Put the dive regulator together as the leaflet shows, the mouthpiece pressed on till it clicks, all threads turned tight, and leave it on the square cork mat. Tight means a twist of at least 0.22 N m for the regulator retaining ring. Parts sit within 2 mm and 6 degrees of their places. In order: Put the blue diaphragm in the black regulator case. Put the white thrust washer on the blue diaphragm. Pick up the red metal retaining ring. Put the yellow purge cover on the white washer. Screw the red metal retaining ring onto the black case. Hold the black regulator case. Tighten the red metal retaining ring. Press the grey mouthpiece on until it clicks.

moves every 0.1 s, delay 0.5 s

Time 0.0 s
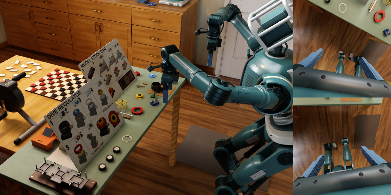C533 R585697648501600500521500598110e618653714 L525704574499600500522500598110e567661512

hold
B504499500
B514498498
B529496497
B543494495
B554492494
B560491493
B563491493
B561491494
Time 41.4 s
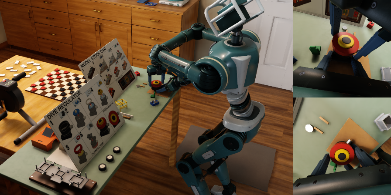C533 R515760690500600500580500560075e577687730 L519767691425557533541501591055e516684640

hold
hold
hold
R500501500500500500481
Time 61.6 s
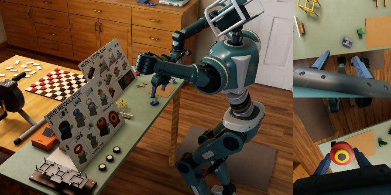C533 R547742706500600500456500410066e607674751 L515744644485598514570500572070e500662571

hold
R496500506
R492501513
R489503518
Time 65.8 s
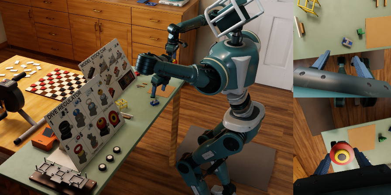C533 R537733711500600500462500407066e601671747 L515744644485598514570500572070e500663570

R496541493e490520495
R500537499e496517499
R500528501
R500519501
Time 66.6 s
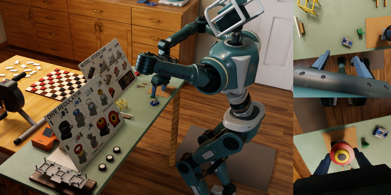C533 R525753691500600500462500407066e583681736 L515744644485598514570500572070e500662571

R500500500
hold
hold
hold
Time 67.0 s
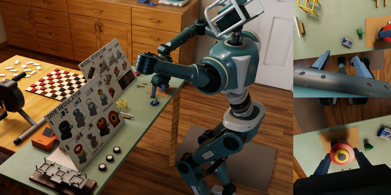C533 R525757691500600500462500407066e583682736 L515744644485598514570500572070e500662571

R500499500
hold
hold
hold
R500500500500500500524
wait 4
R500494500
R500484500
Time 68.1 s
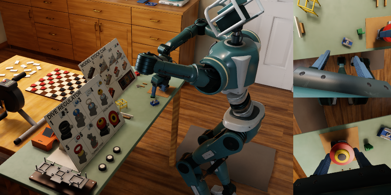C533 R525757691500600500462500407074e583682736 L515744644485598514570500572070e500662571

R502473500
R504466500
R512464500
R522466501
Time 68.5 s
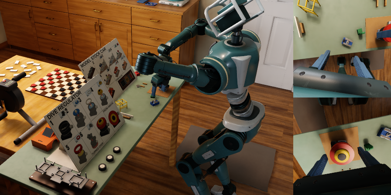C533 R525757691500600500462500407090e583682736 L515744644485598514570500572070e500662571

R531473502
R537479503
R535486502
R527490502
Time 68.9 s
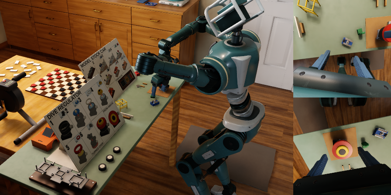C533 R526745691500600500462500407090e586675737 L515744644485598514570500572070e500662571

R516495501
R507498501
hold
R500500500
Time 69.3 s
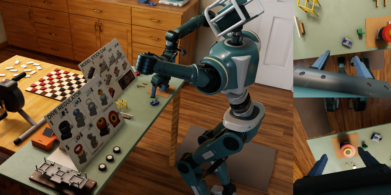C533 R540735692500600500462500407090e596670744 L515744644485598514570500572070e500662571

hold
hold
hold
hold
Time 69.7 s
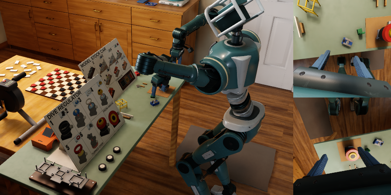C533 R545733693500600500462500407090e599669746 L515744644485598514570500572070e500662571

hold
hold
hold
hold
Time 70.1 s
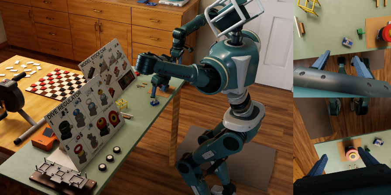C533 R545733693500600500462500407090e599669745 L515744644485598514570500572070e500662571

hold
hold
hold
hold
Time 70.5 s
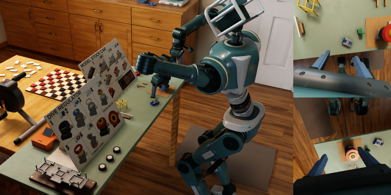C533 R545733693500600500462500407090e599669745 L515744644485598514570500572070e500662571

done
